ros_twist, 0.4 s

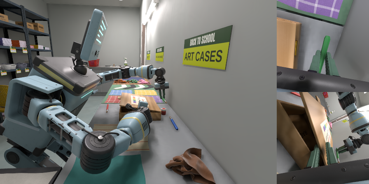R 485 72 89, -13 98 -14, 19 16 97, 17. L 666 362 81, 14 2 -99, 98 10 14, 15. Base. Camera 502 -790 398, -3 97 -23, 100 3 2

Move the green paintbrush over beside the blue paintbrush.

right_twist: {linear: {x: 0.000, y: 0.000, z: 0.000}, angular: {x: 0.00, y: 0.00, z: 0.00}}
right_gripper: {position: 0.016}
left_twist: {linear: {x: -0.003, y: -0.158, z: 0.039}, angular: {x: 0.00, y: 0.00, z: 0.00}}
left_gripper: {position: 0.011}
cmd_vel: {linear: {x: 0.000, y: 0.000}, angular: {z: 0.000}}
